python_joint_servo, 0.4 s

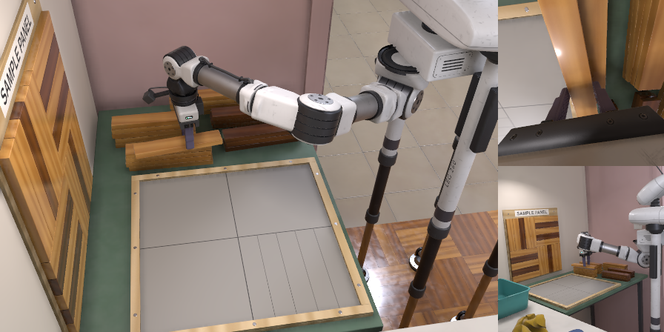R joints -36 107 90 93 -107 -89 -57, 765 -106 105, 0 0 -100, 2 -100 0, 44. Torso joints 537. Base. Camera 904 984 977, -20 -72 -67, -96 27 0
arm.servo_j([-0.635, 1.873, 1.572, 1.622, -1.875, -1.553, -1.000])
arm.gripper.move(0.044)
torso.move(0.537)
base.move(0.000, 0.000, 0.000)

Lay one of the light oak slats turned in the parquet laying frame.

arm.servo_j([-0.910, 1.906, 1.539, 1.858, -1.907, -1.508, -1.256])
arm.gripper.move(0.035)
